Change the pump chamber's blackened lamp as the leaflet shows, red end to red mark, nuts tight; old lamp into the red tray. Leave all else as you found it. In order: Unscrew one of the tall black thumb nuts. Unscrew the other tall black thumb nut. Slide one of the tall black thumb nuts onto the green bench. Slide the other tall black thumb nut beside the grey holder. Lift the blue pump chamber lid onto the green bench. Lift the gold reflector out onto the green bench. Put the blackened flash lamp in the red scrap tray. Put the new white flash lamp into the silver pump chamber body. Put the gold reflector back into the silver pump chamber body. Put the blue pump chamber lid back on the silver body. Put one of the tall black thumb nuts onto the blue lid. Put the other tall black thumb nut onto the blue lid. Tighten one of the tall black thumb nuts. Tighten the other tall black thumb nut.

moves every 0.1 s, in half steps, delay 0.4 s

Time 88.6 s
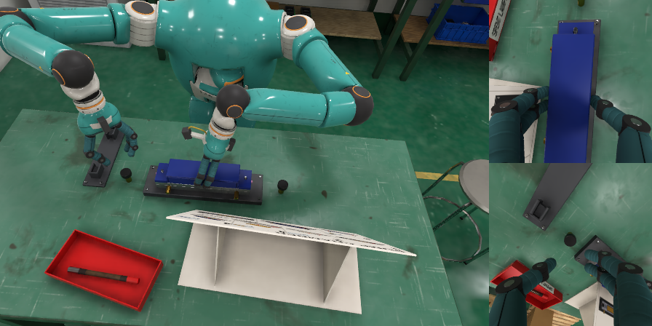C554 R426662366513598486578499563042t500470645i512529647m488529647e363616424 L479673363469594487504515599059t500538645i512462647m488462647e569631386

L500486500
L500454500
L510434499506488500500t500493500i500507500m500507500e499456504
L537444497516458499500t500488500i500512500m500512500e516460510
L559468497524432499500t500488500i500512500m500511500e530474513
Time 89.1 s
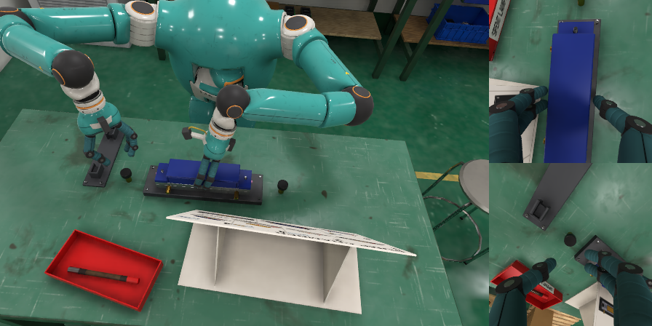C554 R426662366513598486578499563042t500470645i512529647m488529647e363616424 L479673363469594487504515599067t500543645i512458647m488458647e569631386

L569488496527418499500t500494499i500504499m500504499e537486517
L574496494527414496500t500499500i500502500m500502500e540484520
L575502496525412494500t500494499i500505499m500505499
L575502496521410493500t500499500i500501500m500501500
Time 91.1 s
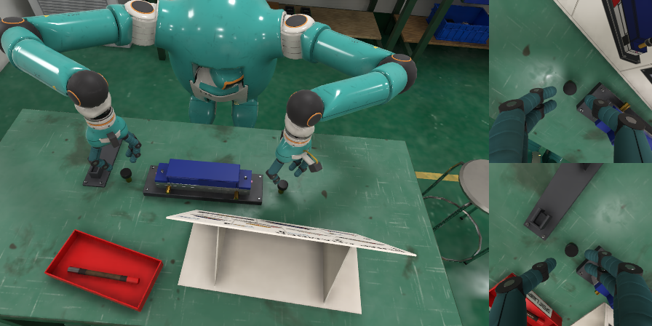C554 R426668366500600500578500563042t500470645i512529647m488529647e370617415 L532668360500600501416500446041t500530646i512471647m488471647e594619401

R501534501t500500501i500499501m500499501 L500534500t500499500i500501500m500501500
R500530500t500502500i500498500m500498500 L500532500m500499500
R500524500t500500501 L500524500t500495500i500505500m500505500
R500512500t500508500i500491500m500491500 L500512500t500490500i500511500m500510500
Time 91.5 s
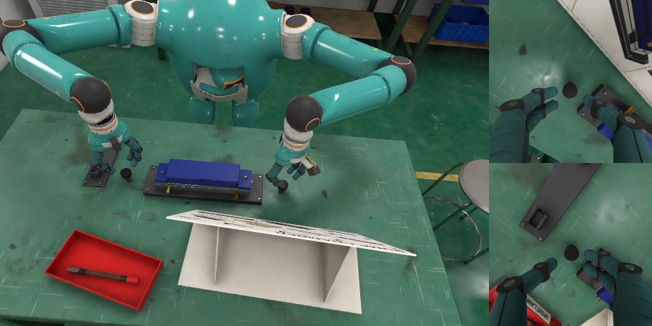C554 R426675366500600500578500563038t500472645i512527646m488527646e369620415 L532674360500600501416500446036t500527645i512473646m488474647e594622401

Rt500504500i500498500m500498500 Lt500498500i500502500m500503500
R500500500t500506498i500496499m500495499 Lt500493498i500505498m500506498
Rt500504500i500495500m500495500 Lt500489496i500507498m500509497
Ri500496500 Lt500488496i500508498m500510497
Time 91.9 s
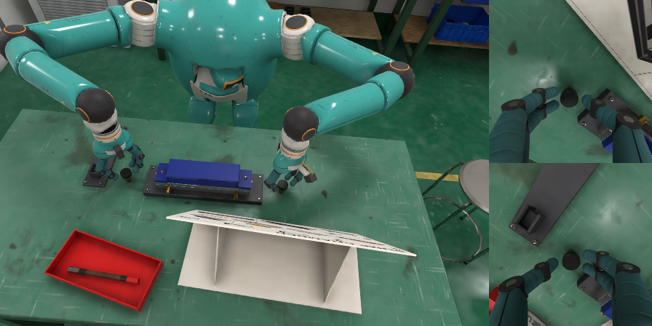C554 R426680366500600500578500563034t500473645i512525646m488525647e369622415 L532680360500600501416500446028t500523645i512477646m488478647e595624401

Rt500498501i500497501m500501500 Lt500489496i500508498m500510497
Rt500501500i500500501m500499499 Lt500490497
Rt500506498i500497499m500495498 Lt500493498i500505499m500507498
Rt500511496i500493497m500491497 L500500500
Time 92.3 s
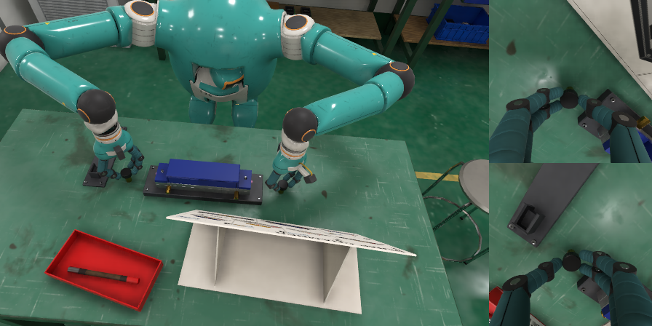C554 R426681366500600499578500563022t500480645i512519646m488519647e369622415 L532680360500600501416500446020t500518645i512482646m488481646e594624401

R500494500501498499500t500509497m500492498 L500492500500492500500
R500480500501490499500 L500474500500474500500
R500464500500476500500 L500454500499450499500
R500448500499454501500i500495498e506480500 L500444500499428499500
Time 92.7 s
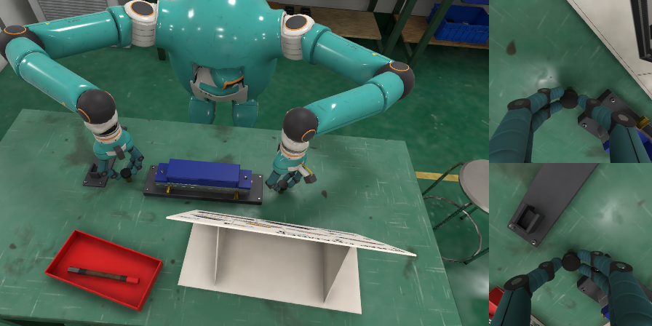C554 R426681366500600500578500563021t500480645i512518647m488518646e369622415 L532680360500600501416500446020t500519645i512482646m488481646e595624401

R500440500501436501500e508472500 L499444501499414501500t500491497i500506498m500508498
R504442501501430501500t500509497i500494498 L496448501499408501500t500490496i500507497m500509497e492466503
R511448500500430500500t500510497i500493498m500491498 L489454500500408500500t500488496i500508497m500510497
R523460497500430500500t500512496i500492497m500490497 L477464500500408500500
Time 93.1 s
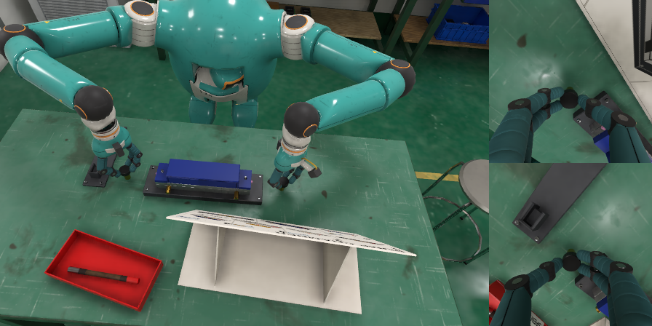C554 R426675366500600500569500573020t500481645i512517646m488518646e369619415 L532673360500600500434500425020t500519645i512482646m488481646e594620401

R535474496500430500500 L467476501500408500500t500489496
R547486496500428500500i500491497 L459488501500408500500
R554494497500428500500 L451496501500406500500
R558498496500430500500e541500467 L446498503499406499500
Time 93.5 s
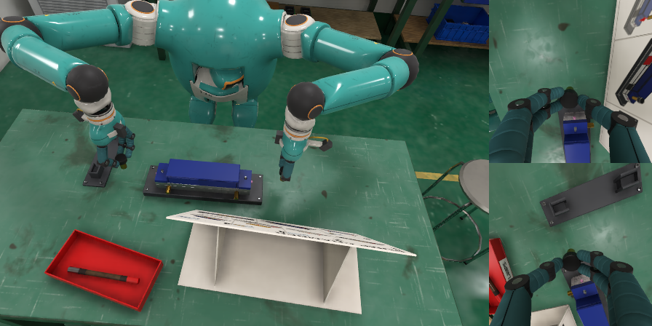C554 R428663366500600500522500598020t500481645i512517646m488518647e372615413 L530662360499600500498500400019t500518645i512483646m488482646e591614401

R559500494500432500500e542498469 L446498503499408499500e459482482
R559500497500432500500e544502470 L446500503500408500500e456480482
R551502497500438500500e537506474 L449504503500414500500
R537510497500456500500e527508482 L459510501499428501500
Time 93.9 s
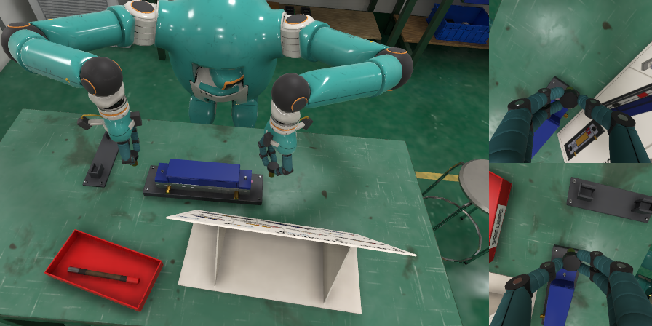C554 R439660365500600500468500595019t500481645i512517646m488518647e380616407 L520660360500600500564500423019t500518645i512483646m488482646e584612397

R521514499499476499500 L472514500499450501500
R508510500 L487508501500476500500
L496502501t500492497i500505498m500508498
R500500500500500500500 L500500500t500493497m500507498
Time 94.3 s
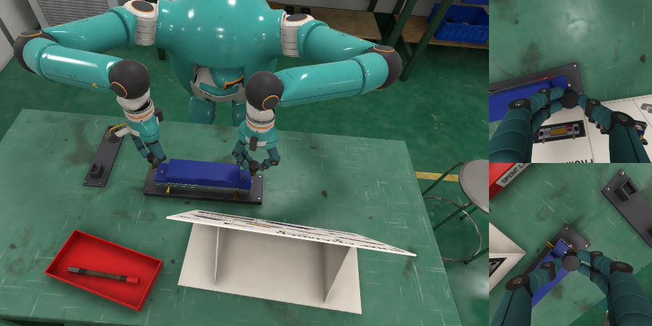C554 R451660364500600501427499569019t500481645i512517646m488518647e388617401 L509660361501600500598499479019t500518645i512483646m488482646e575609393

hold
hold
R499502501500504500500 L503502500500492500500
R500506503500508500500 L504506499500486500500
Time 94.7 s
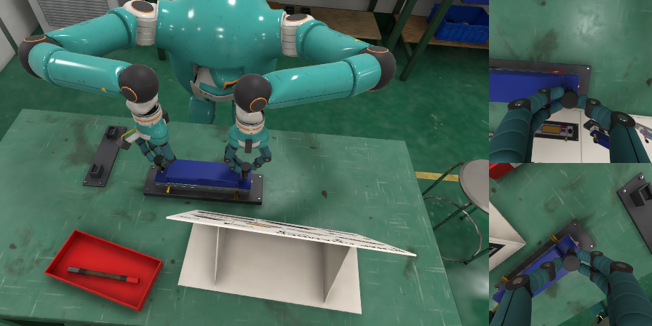C554 R452662364500600500423500564019t500481645i512517646m488518647e388618401 L506662361501600500600499495019t500518645i512482646m488481647e574609392

R501508501 L503508497500490500500
R500508500 L501508499
R500508500 L500508500
R500508500 L499506501
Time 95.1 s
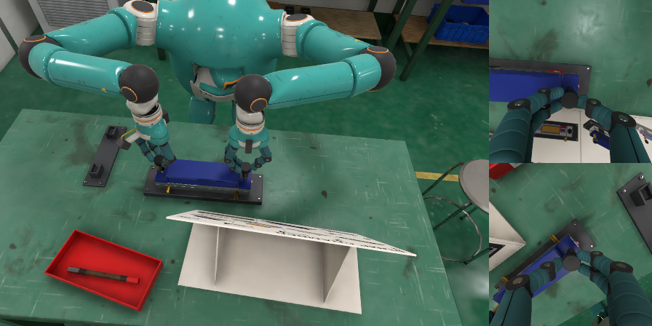C554 R452663364500600500424500565019t500481645i512517646m488518647e388618401 L506662361500600500600500499020t500519645i512482646m488481647e574609393

L500504500
hold
Lt500491497i500505499
Lt500490497i500506499m500508498
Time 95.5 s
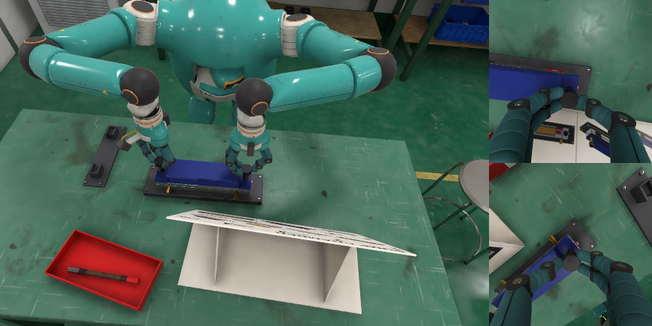C554 R452664364500600500425500566019t500481645i512517646m488518647e388619401 L507664361500600500600500502020t500519645i512482646m488482647e574610392

R501500501500508500500 L500500500500506500500t500488496i500508498m500510497
R501500501500546500500 L500500500500544500500
R501500501500586500500e500488503 L500502500500586500500t500490496i500506498m500508497
R501500501500604500500 L500502500500604500500t500492497i500505498m500507498
R501500504500608500500 L500500500501608501500t500491497
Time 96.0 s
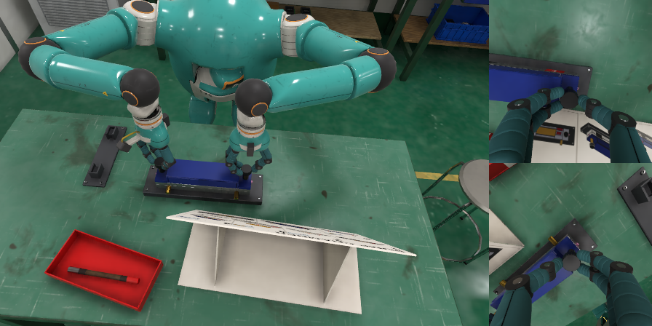C554 R452665364500600500426500567019t500481645i512517646m488517646e388619401 L506664361500600500600500501019t500519645i512483646m488482646e575610392

R503500503500608500500e500490503 L500500500501608499500t500490496i500506498m500508497
R503500503501608499500 L499500501501608499500t500488496i500507498m500509497
R503500503501608499500e499486504 L499500501500608500500i500508498e499506499
R503500503500608500500 L499500501501608501500
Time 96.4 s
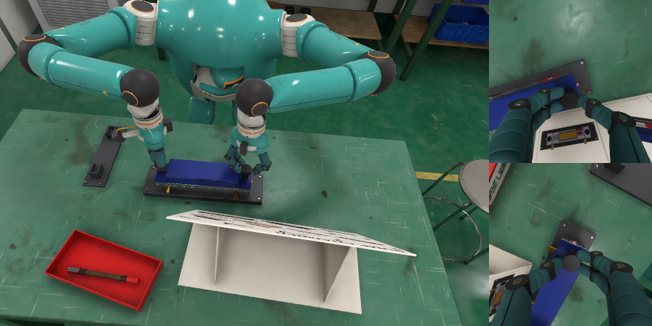C554 R452665364500600500470500595019t500481645i512517646m488517646e388617401 L507664361500600499587500450019t500519645i512483646m488482646e575612392

R503500503500608500500 L500500503501606501500
R503500503499608499500i500493498e499488504 L500500503500606500500
R503500503499608499500 L500500503500608500500
R504500501501608499500e503486503 L500500503501608499500
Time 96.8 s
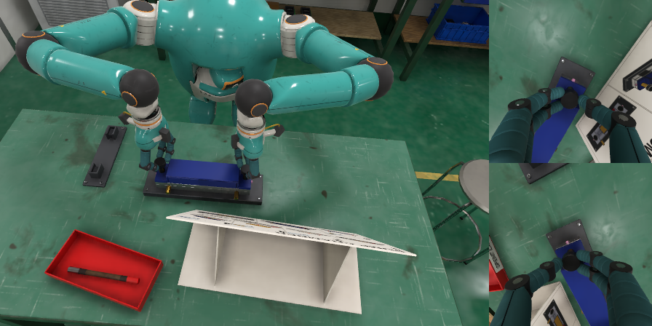C554 R452665364500600500558500581019t500480645i512517646m488517646e388614402 L506664361500600500512500401019t500519645i512483646m488482646e575615391

R504500501501608499500 L500500503501608499500
R504500501500608500500 L500500503500608500500
R503500500500608500500e501486504 L500500503501608501500
R503500500499608499500 L501500501503608500500
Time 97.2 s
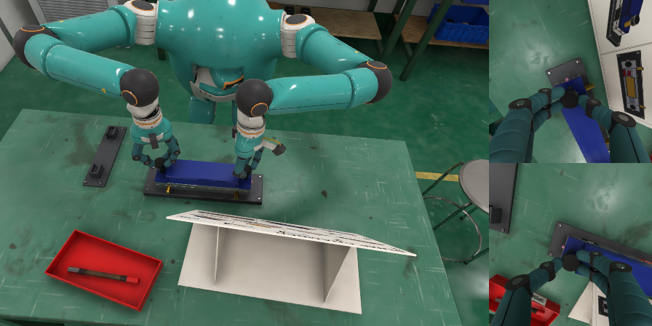C554 R452665364500600500599500513019t500480645i512516646m488517646e388612403 L506664361500600500436500423019t500519645i512484646m488483646e574618390

R503500500499608499500 L501500501501608499500e500502500
R503500500499608499500e503482506 L501500501500606500500
R503500500500608500500 L501500501500606500500
R503500500500608500500 L501500501501608499500
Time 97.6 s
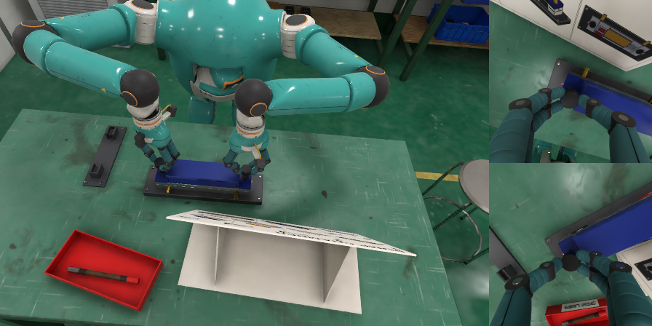C554 R452665364500600500577500436019t500480645i512517646m488517646e388609403 L506664361499600500400499495019t500519645i512484646m488483646e574620389

R501500501499608499500e501488504 L501500501501608499500
R501500501499608499500 L501500501500608500500
R501500501500608500500e503484506 L503500500500608500500e501492504
R500502500500608500500 L501500499501606499500
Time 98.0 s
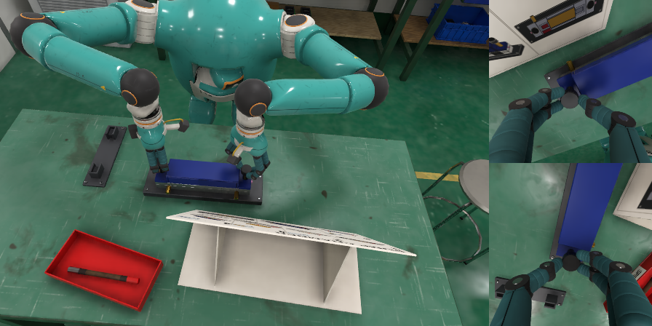C554 R452665364500600500505500400019t500480645i512517646m488517646e389606404 L506665361500600500428500569019t500519645i512483646m488483646e574621389

R500502500500608500500e506482506 L500500500501606499500e500498500
R500502500500606500500t500509497i500494498m500493498 L500500500501608501500t500490496i500505498m500506498
R500502500500606500500t500503499i500498499m500498499 L500500500501608501500t500497499i500502499m500502499
R499502501500600500500t500499500i500501500m500501500e503486506 L499500499500600500500t500501500i500499500m500499500
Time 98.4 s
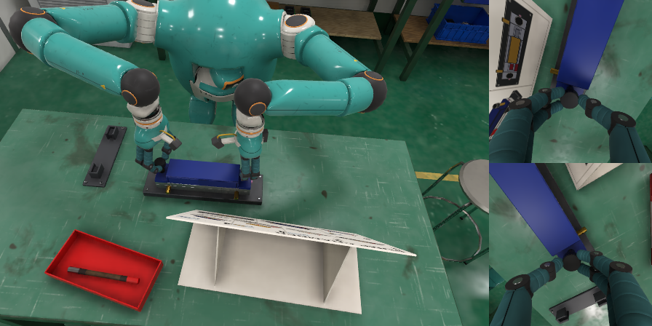C554 R452665365500600500438500422019t500481645i512517646m488517646e389604405 L506665361500600500492500600019t500519645i512483646m488482646e574622389

R499502501500562500500t500498500i500502500m500502500 L499500499500562500500t500502500i500498500m500498500
R500500500500522500500t500497500i500503500m500503500 Lt500503500i500497500m500497500
R500500500t500496500i500504500m500504500 Lt500504500i500496500m500496500
Rt500496500i500505500m500505500 Lt500504500i500495500m500496500
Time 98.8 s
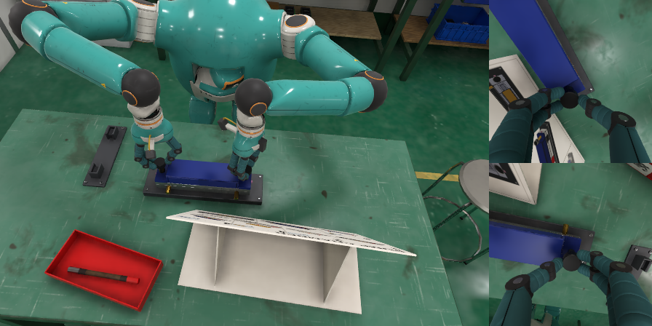C554 R452665364500600500400500501020t500480645i512518646m488518647e390599406 L506665361500600500574500567020t500520645i512483646m488482646e574623389

Lt500502500
R500500500500492500500i500502500 L500500500500494500500m500498500
R500500500500454500500 L500500500500456500500i500498501
R499500499500414500500e493510499 L500500500500414500500e500486503
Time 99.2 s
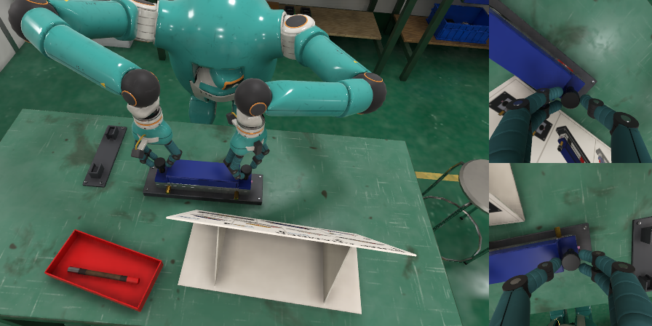C554 R452665365500600500402500520028t500476645i512522647m488521647e391599407 L506665361500600500585500553028t500524646i512479646m488478646e574623389

R499500499500396500500 L500500500499396499500
R500500500500392500500 L500500500499392499500
R500500500500392500500e496514496 L500500500500392500500
R500500500500394500500 L500500500499394501500
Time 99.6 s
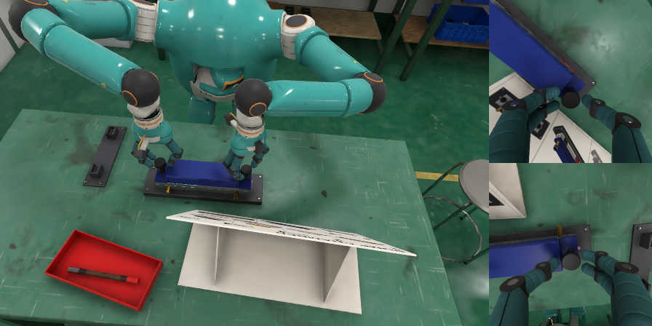C554 R452665365500600500400500495033t500474645i512524647m488524647e390600406 L506665361500600500570500571032t500526646i512476647m488476646e574622389

R501500501500394500500 L500500500499394501500
R500500500500392500500e499514496 L500500500500392500500e501486501
R499500499500392500500 L500500500500392500500
R500500500500394500500 L500500500499392499500
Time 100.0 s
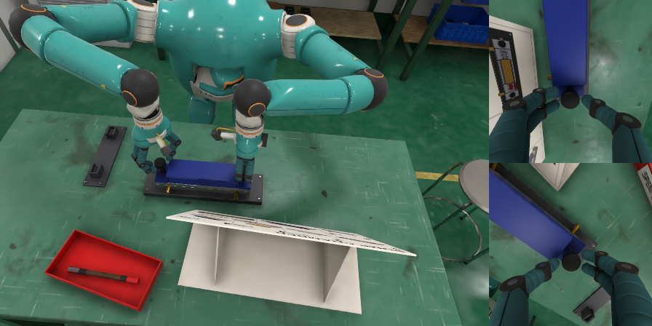C554 R452665364500600500435500424033t500474645i512524647m488524647e389604405 L506664361500600500495500600033t500526646i512475647m488476646e574620389

R500500500500394500500e497510497 L501500501500392500500
R500500500501392501500 L500500500499394501500
R500500500501392501500 L500500500497394500500
R501500499500392500500e499514496 L500500500499392499500
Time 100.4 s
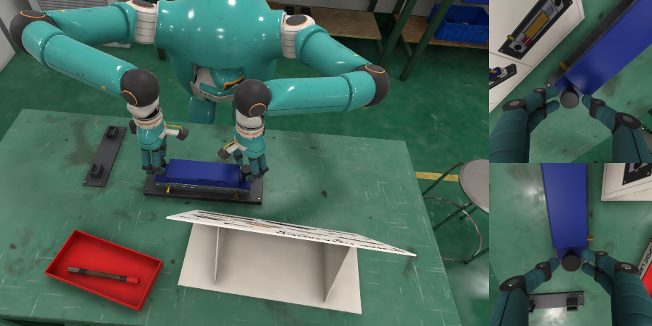C554 R452665364500600500502500400033t500474645i512524647m488524647e388606404 L506665361500600500431500572033t500526646i512475647m488476646e574618390

R500500500500394500500 L500500500500392500500
R500500500500394500500e500510497 L500500500500394500500e501484504
R500500500500392500500 L500500500500394500500
R500500500500392500500 L500500500500392500500
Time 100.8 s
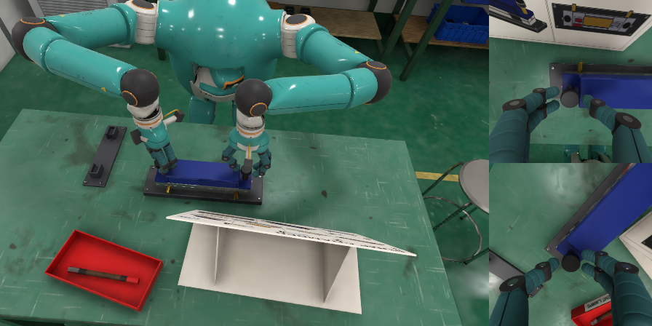C554 R452665365500600500581500441033t500474645i512524647m488524647e388610403 L506665361500600500401500488033t500526646i512475647m488476646e574616390

R500500500500394500500e501510496 L500500500500392500500
R500500500500394500500 L500498500497394500500
R500500500499392501500 L500500500499394499500
R500502500499392501500e503508497 L500502500500392500500e499484504
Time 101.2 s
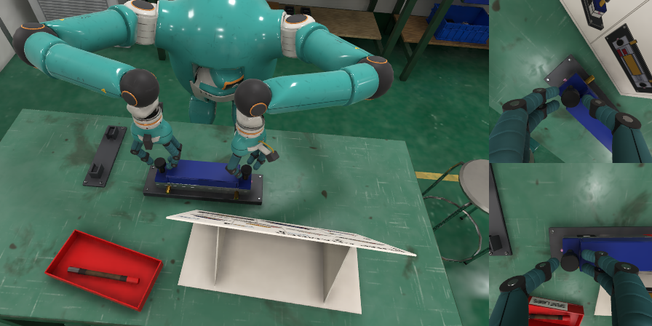C554 R452665365500600500598500519033t500474645i512524647m488524647e387613402 L506665361500600500441500419033t500526646i512475647m488476646e574613391

R500500500501392501500 L500500500500392500500
R500498500501394501500 L501498501500392500500
R500500500500394500500e499508499 L500500500500392500500
R500500500500392500500t500504500i500496500m500496500 L500502500499394499500t500496500i500505500m500504500
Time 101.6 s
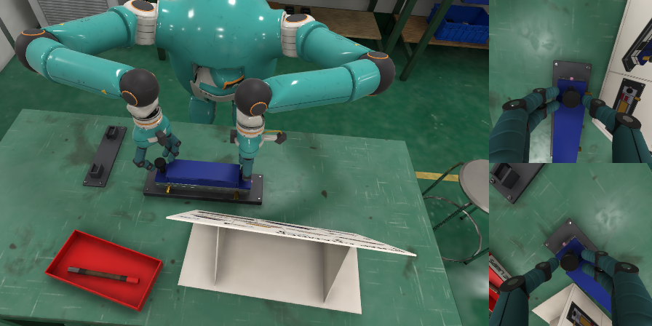C554 R452665365500600500553500585033t500474645i512524647m488524647e387616402 L506665361500600500518500402033t500526646i512475647m488476646e574610392

R500500500500392500500t500510500i500495500m500495500 L499500501499394499500t500495500i500506500m500505500
R500502500500400500500t500505500i500495500m500495500e499510499 L500500500500400500500t500495500i500506500
R500500500500438500500t500499500i500495500m500495500 L500500500499438501500t500500499i500506500m500505500
Rt500498500i500495500m500495500 Lt500501500i500505500m500505500
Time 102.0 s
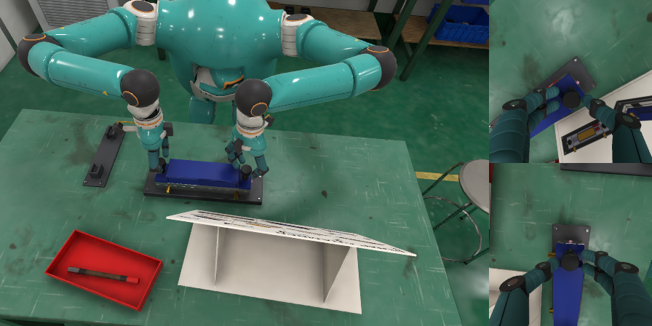C554 R452665365500600500475500597033t500474645i512524647m488524647e388618401 L506665361500600500585500447033t500526646i512475647m488476646e574607393

Rt500503499i500499500m500499500 L499498501500498500500t500499500i500501500m500502500
Rt500509497i500496498m500497498 Lt500493499i500503499m500502499
R500500500500508500500i500497498 L500500500500508500500t500491497i500505497m500504498
R500500500500546500500t500508498i500496498m500497499 L500500500500546500500t500493498i500504498e500500500
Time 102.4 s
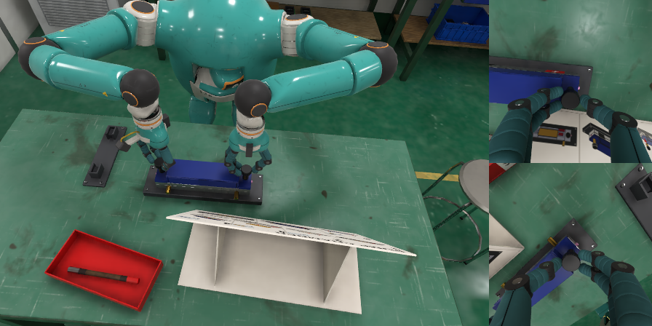C554 R452665364500600500426500567023t500478646i512519647m488519647e388619401 L506665361500600500600500501023t500522646i512482647m488481646e574606393

R500500500500586500500t500508498i500495498m500496499 L500500500500586500500t500493498i500504498m500505498
R499500501500604500500t500509497i500494498m500495498 L499498499500604500500t500492497i500505498m500506498
R499500501500606500500i500493498e499486504 L499498499501606501500t500491497i500506498
R499500501500606500500t500511496m500494498 L497500500501608501500t500489496i500507497m500507497
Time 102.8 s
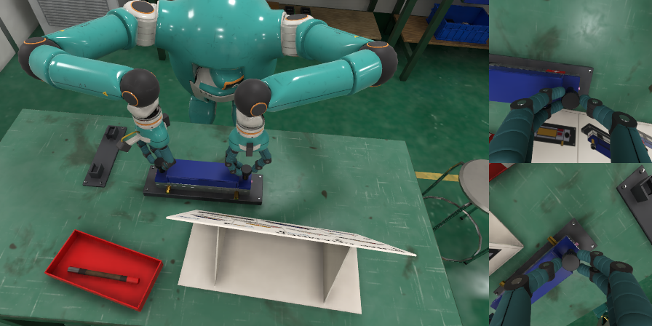C554 R452665364500600500430500572020t500480645i512518646m488517646e388619401 L506665361500600500600500495020t500521645i512484646m488482646e574606393

R500500503500608500500t500512496i500492497m500494498 L497498500500608500500t500488496i500508497m500508497
R500500503500608500500t500513495i500491497m500493498e500486503 L497498500500608500500m500509497e497508497
R500500503500608500500 L496498501500608500500
R500500503500608500500 L497498503500608500500
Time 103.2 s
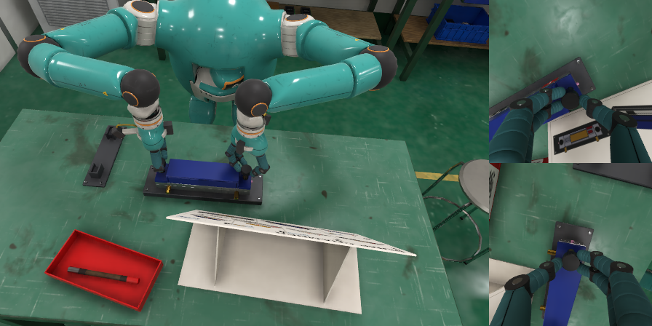C554 R452665364500600500501500600020t500480645i512517646m488516645e388616401 L506665361500600500568500426020t500521645i512484646m488483646e575610392

R500500503500606497500e499488504 L497498503501608501500
R500500503500606497500 L497498503501608501500
R501500504500608500500 L497498503500608500500
R503500503500608500500e503484503 L497498503500608500500e494506497
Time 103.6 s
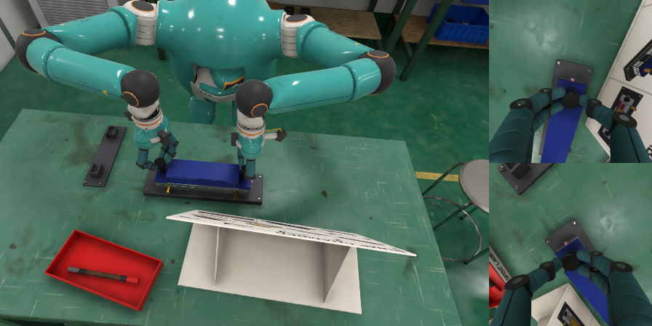C554 R452665364499600500574501567019t500480645i512517646m488516645e388614402 L506665361500600500492500400019t500520645i512485646m488483646e575612392

R503500503500606500500 L497498503501608499500
R503500503499606499500 L497498503501606499500
R503500503499608499500e501486504 L499498504501606501500
R503500503500608497500 L499498504501608501500
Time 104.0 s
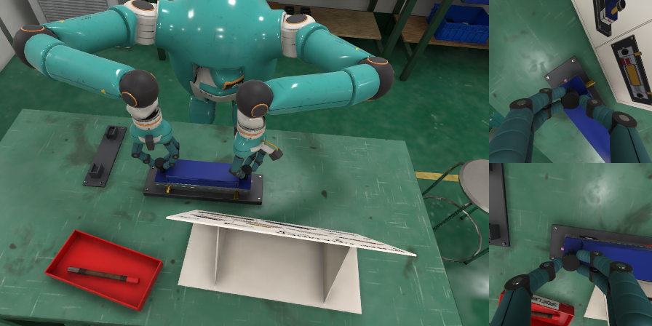C554 R452665364500600500600500491019t500480645i512517646m488516646e388611403 L506665361500600500421500438019t500520645i512485646m488483646e575615391

R503500503501606499500 L500498503501608499500
R503500500500606500500e504484504 L500498503501608499500e497504497
R503500500500608500500 L500498503500608500500
R503500500499608499500 L500498503500608500500
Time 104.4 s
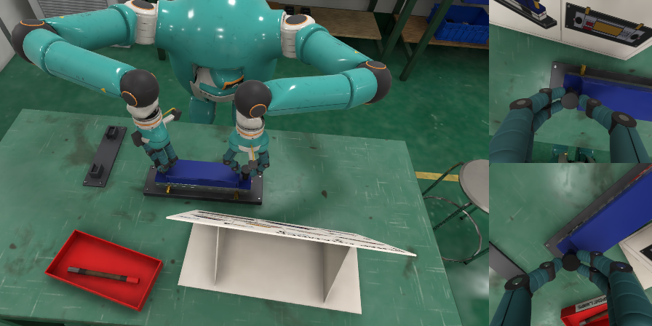C554 R452665364500600500562500421019t500480645i512517646m488516646e388609404 L506665361499600500401499515019t500520645i512484646m488483646e574618390

R503500500500608500500e501482507 L501498501501608499500
R503500500500606500500 L501498501501608499500
R503500500500606500500 L501498501501606501500
R501500501500608500500e503484506 L501498501501606501500e500504500
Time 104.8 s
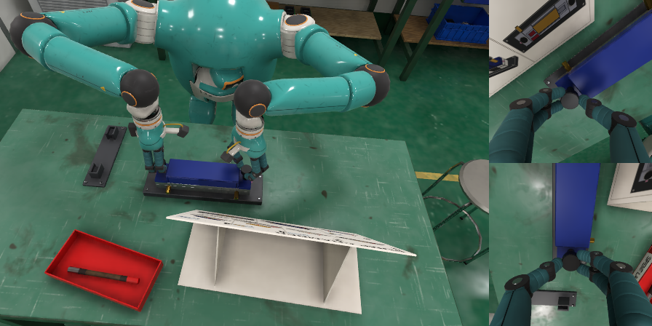C554 R452665364500600500484500401019t500481645i512517646m488516646e388606405 L506665361500600500444500583019t500520645i512484646m488482646e574620389

R500500500500608500500t500509497i500493498m500494498 L500498500501608499500t500491497i500506498m500507498
R500500500500608500500t500503499i500498499m500498499 L500498500500608500500t500497499i500502499m500502499
R500500500500600500500t500499500i500501500m500501500e506484506 L500498500500600500500t500501500i500499500m500499500
R500500500500562500500t500498500i500502500m500502500 L500498500500562500500t500502500i500498500m500498500
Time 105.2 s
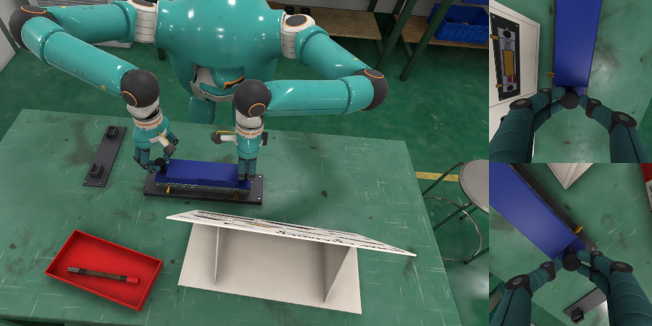C554 R452665364500600500417500444019t500481645i512517646m488516646e389602406 L506665361500600500522500598019t500520645i512484646m488483646e574622389

Rt500497500i500503500m500503500 Lt500503500i500497500m500497500
Rt500496500i500504500m500504500 Lt500504500i500496500m500496500
Ri500503500 L500502500500500500500m500496500
Ri500503500m500504500 Lt500501500i500495500m500497500
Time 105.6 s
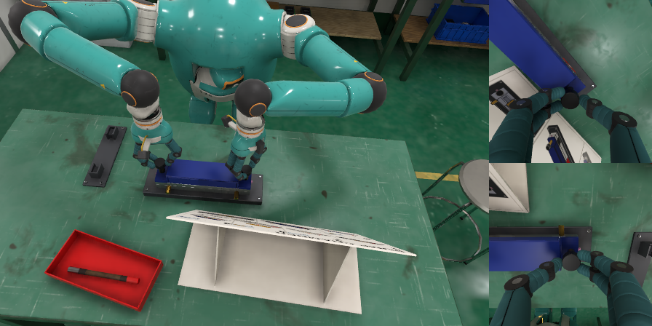C554 R452665364500600500401500516022t500479645i512519646m488518646e390599407 L506665361500600500583500556022t500522646i512483646m488481646e574623389

R500500500499492501500 L500500500500492500500m500498500
R500500500500454500500 L500500500500454500500
R500500500500414500500 L500500500500414500500e499486504
R500500500500398500500 L500500500500396500500
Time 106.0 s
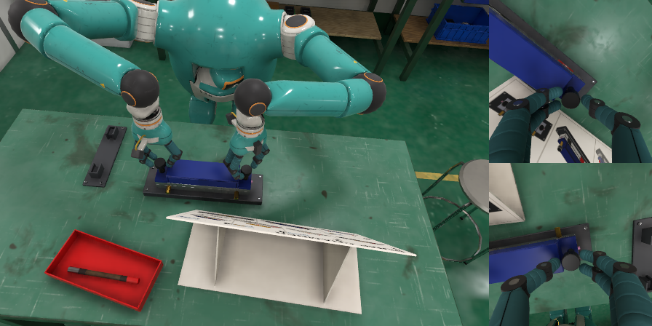C554 R452665364500600500402500519030t500475645i512522646m488521646e390599407 L506665361500600500585500553030t500526646i512479646m488477646e574623389

R500500500500394500500e496514496 L500498500500394500500
R500500500500392500500t500499500 L500500500500394500500
R500500500500392500500 L500500500499392499500
R500500500500394500500e497510497 L500500500499392499500
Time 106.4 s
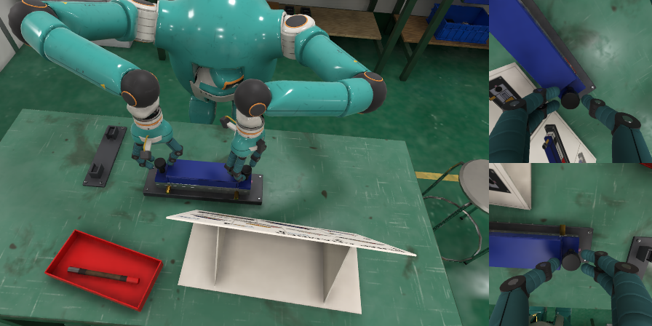C554 R452665364500600500403500475032t500475645i512524646m488524646e389602406 L506665361500600500554500584032t500525646i512476646m488476647e574621389

R500500500500394500500 L500500500499394501500
R500500500500392500500 L501500499499394501500
R500500500500392500500e499514496 L501500499500392500500e503486503
R500500500500394500500 L500500500500392500500
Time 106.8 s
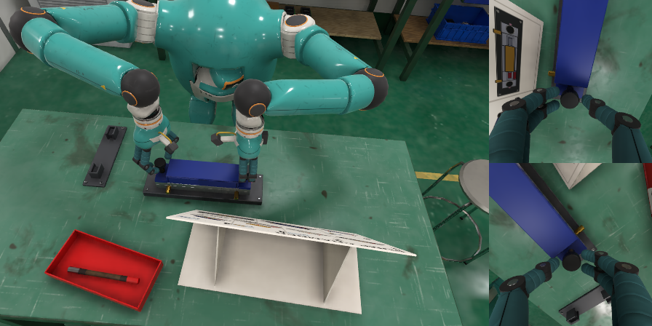C554 R452665365500600500452500412032t500474645i512524646m488524646e389605405 L506665361501600500475500597032t500525646i512476646m488476647e574620389

R500500500500394500500 L500500503499392499500
R500500500501392501500e503510494 L500500500499394499500
R500500500501392501500 L499500499499394501500
R500500500500392500500 L500500500499392501500
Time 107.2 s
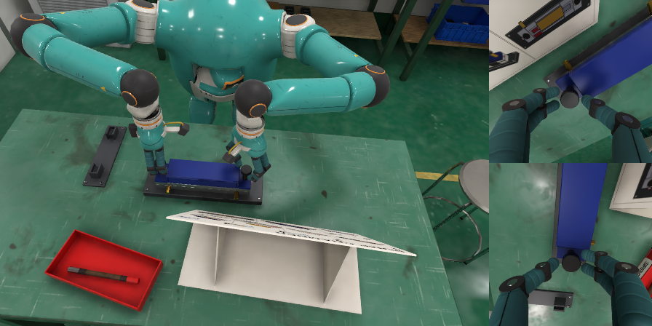C554 R452665364501600500532500405033t500474645i512524646m488524646e388608404 L506665361500600500412500548032t500525646i512476646m488476647e574618390

R500500500500394500500e497510497 L501500501500392500500e500484506
R500500500500394500500 L500500500500394500500
R500500500500392500500 L500500500500394500500
R500500500500392500500e501510496 L500500500499392499500
